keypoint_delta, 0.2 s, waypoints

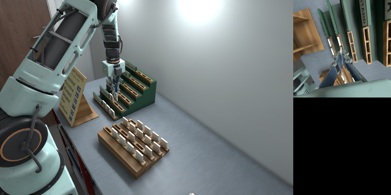R -143 536 776, -1 100 0, 78 1 63, 5. Base. Camera 1511, 3 58 81, 100 -5 0

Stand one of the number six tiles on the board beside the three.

R500520499504501503497500497 B500500500
